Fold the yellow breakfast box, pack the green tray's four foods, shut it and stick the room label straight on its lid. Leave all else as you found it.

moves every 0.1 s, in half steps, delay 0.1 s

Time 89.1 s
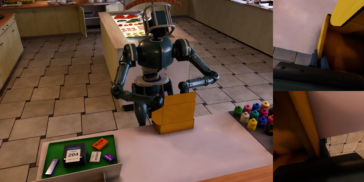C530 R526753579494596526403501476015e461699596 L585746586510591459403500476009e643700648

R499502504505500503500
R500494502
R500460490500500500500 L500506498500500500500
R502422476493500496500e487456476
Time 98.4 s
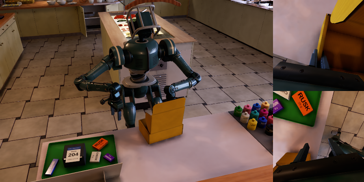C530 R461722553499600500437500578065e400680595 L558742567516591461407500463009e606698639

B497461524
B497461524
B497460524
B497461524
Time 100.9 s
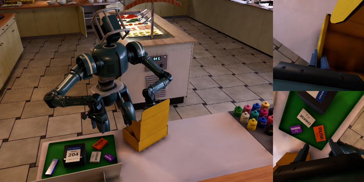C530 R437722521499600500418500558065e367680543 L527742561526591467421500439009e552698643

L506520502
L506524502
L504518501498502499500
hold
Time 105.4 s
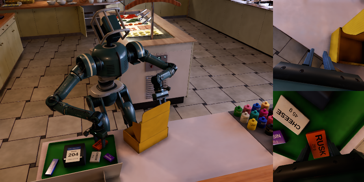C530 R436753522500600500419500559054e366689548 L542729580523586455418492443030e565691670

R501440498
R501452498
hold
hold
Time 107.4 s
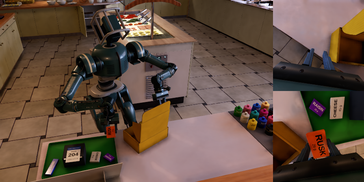C530 R456729524500600501402500482054e382687539 L542729580523586455418493443030e565691670

R533490503500462500500
R535490504500462500500
R540490508500462500500
R549490515500464500500
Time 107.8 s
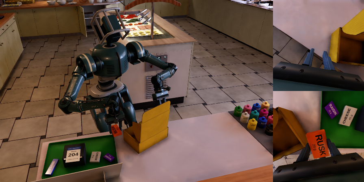C530 R463727524500600500411500455054e390687537 L542729580523586455418493443030e565691670

R570494531500472500500e561492489
R588500547500482500500e578488490
R597502554e590498498
R600506554
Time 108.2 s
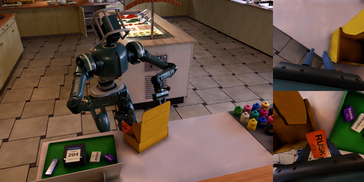C530 R482726533500600501421500439054e408686535 L542729580523586455418493443030e565691670

R603510543498500499500
R606514533
R609518525
R607524519
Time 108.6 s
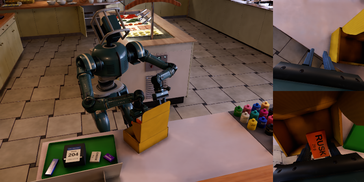C530 R501729541500600500421500439054e425687538 L542729580523586455418493443030e565691670

R589546512
R567570508
R535584504
R510582500
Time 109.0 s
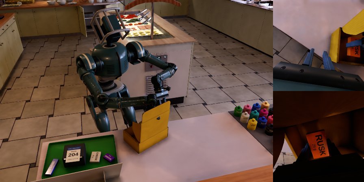C530 R519742544500600501421500439054e445689549 L542729580523586455418493443030e565691670

R498570499
R497550500
R498526499
R498508499
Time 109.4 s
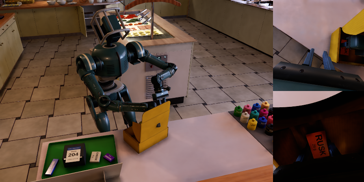C530 R519753544500600500420500439054e445693551 L542729580523586455418492443030e565691670

hold
R500500500
R500500500500500500511
hold
hold
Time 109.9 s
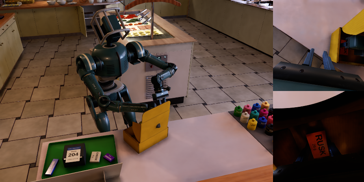C530 R519753544500600500420500439059e445693551 L542729580523586455418492443030e565691670

hold
hold
R500494500
R500482500
R500444500
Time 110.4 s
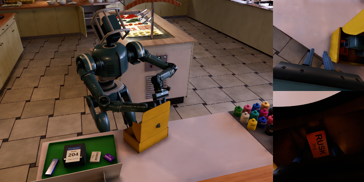C530 R519752544500600500420500439065e444693551 L542729580523586455418492443030e565691670

R496408499
R469404494
R437422490
R411446488
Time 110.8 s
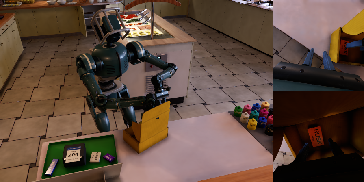C530 R515735543501600500421500439065e441689547 L542729580523586455418492443030e565691670

R397464484502500501500
R391476477e395488460
R390482469e391472462
R394488457e394476474
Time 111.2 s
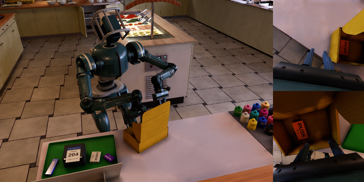C530 R493727538501600500421500439065e422688538 L542729580523586455418492443030e565691670

R398494445e400484486
R402498440502504501500e404486494
R403502439502510501500e409484501
R411510442500522500500
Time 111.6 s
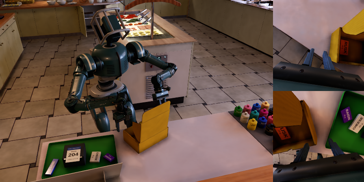C530 R472726527501600500420501441065e400684534 L542729580523586455418492443030e565691670

R418520445500532500500
R427524447500536500500
R432524451500538503500
R434522452500538503500
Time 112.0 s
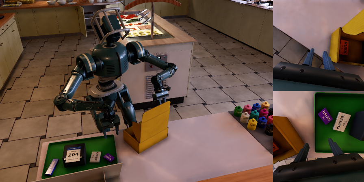C530 R455730515501600500408501461065e384682536 L542729580523586455418492443030e565691670

R434522452500538500500
R434524452498540499500
R437528454499538502500
R445546460499532502500
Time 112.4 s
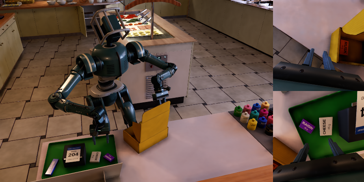C530 R439736503500600501400500492065e373680540 L542729580523586455418492443030e565691670

R457562470500524500500
R477546485500512500500
R492518494
hold
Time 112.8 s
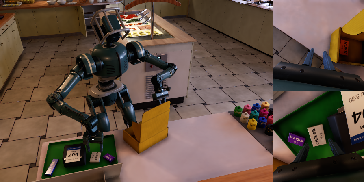C530 R433745499500600501400500504065e372682541 L542729580523586455418493443030e565691670

hold
R503520500
R502540497497498500500
R501544498
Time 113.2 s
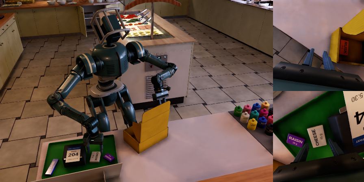C530 R434749499500600500400500503065e373683542 L542729580523586455418492443030e565691670

R498532499
R500518500
hold
hold
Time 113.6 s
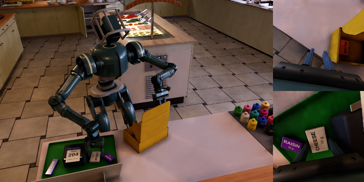C530 R434753499500600500400500503065e373685542 L542729580523586455418492443030e565691670

R500500500500500500497
hold
R500500500500500500497
hold
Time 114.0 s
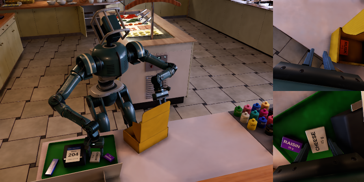C530 R434753499500600500400500503059e373685542 L542729580523586455418492443030e565691670

R500500500500500500497
hold
R500500500500500500497
hold
R500494500
R500466500
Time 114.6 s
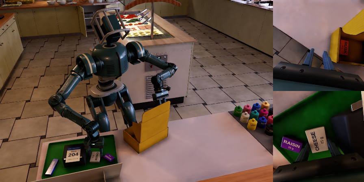C530 R434753499500600500400500503056e373685542 L542729580523586455418492443030e565691670

R500440500
R500452500
R500482500
hold
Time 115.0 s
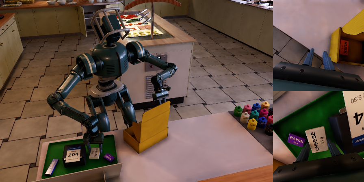C530 R433745499500600499400500503055e372682541 L542729580523586455418492443030e565691670

hold
R500454500
R506412502500498500500
R522408514500488500500
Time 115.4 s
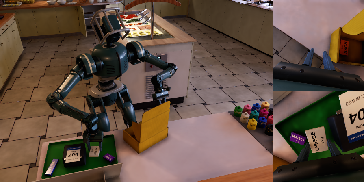C530 R434738499500600499400500502055e371681541 L542729580523586455418493443030e565691670

R540432530502476501500
R557462541503468500500
R563486546501466498500
R564498549500464500500
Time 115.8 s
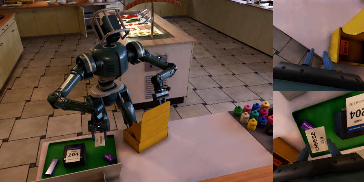C530 R443726506500600500401500484055e374679539 L542729580523586455418493443030e565691670

R565498547500464500500
R565498547500464500500
R565498547500464500500
R570498551500464500500e554508488
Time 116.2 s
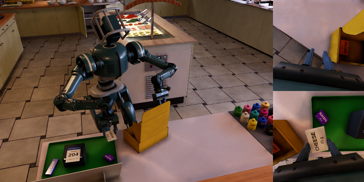C530 R456726516500600499409500458055e383682537 L542729580523586455418493443030e565691670

R574500554500466500500e563508490
R582502558500476500500e573512493
R587502557501488498500
R590504556
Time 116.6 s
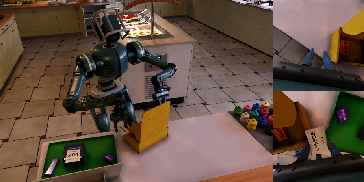C530 R473726528500600499420500440055e397684535 L542729580523586455418493443030e565691670

R592508550500498500500
R595520527
R590534501
R565562487
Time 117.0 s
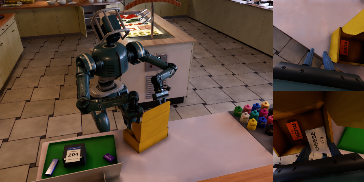C530 R493729536500600500421500439055e417687536 L542729580523586455418493443030e565691670

R539584482
R516590489
R504580495
R497562498
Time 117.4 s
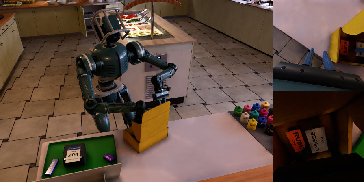C530 R501747534500600500421500439055e426693542 L542729580523586455418492443030e565691670

R497546498
R498524499
R500508500
hold
